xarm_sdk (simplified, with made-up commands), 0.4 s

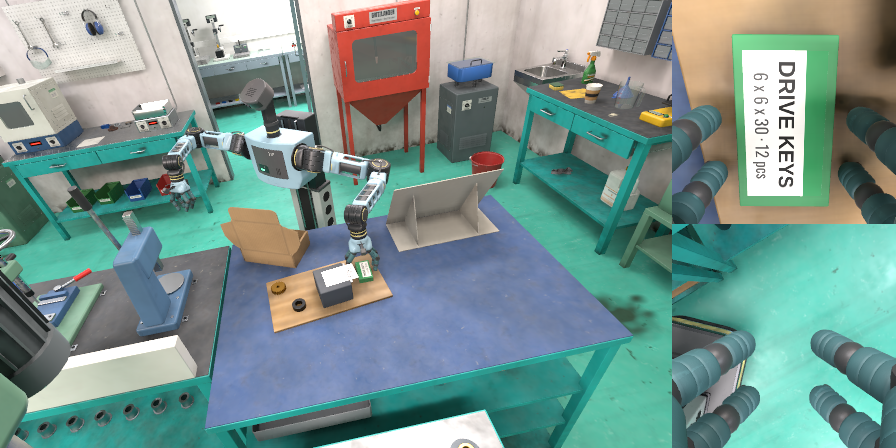R 421 -322 121, 17 4 -98, 26 -97 0, 30, tips 18 -23 131, 19 22 131, -19 23 131, -19 -23 131. L 302 592 28, 13 12 -99, 67 -74 0, 68, tips 18 42 131, 19 -42 131, -19 -42 131, -19 41 131. Base. Camera 1082 1155 936, -62 -52 -58, -57 81 -13
right.set_servo_cartesian([420.7, -321.5, 121.2, 179.8, -10.1, 15.0])
right.set_gripper_position(225)
right.move_thumb(18.3, -23.2, 131.1)
right.move_index(18.6, 22.5, 130.7)
right.move_middle(-18.6, 23.2, 131.1)
right.move_ring(-18.6, -22.8, 131.0)
left.set_servo_cartesian([302.5, 591.7, 27.9, -180.0, -9.9, 41.9])
left.set_gripper_position(519)
left.move_thumb(18.1, 42.2, 131.5)
left.move_index(18.6, -42.2, 130.9)
left.move_middle(-18.6, -42.4, 131.5)
left.move_ring(-18.6, 41.4, 131.3)
base.move(0.0, 0.0, 0.0)

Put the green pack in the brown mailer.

right.set_servo_cartesian([421.2, -321.1, 121.1, 179.8, -10.1, 15.0])
right.set_gripper_position(224)
right.move_thumb(18.2, -22.5, 130.4)
right.move_index(18.6, 22.3, 130.9)
right.move_middle(-18.6, 23.3, 131.1)
right.move_ring(-18.6, -22.5, 130.7)
left.set_servo_cartesian([303.2, 591.9, 25.5, -179.9, -10.0, 41.9])
left.set_gripper_position(446)
left.move_thumb(18.1, 38.2, 131.5)
left.move_index(18.6, -37.2, 130.9)
left.move_middle(-18.6, -38.4, 131.5)
left.move_ring(-18.6, 36.4, 131.3)
base.move(-0.1, 0.0, 0.0)
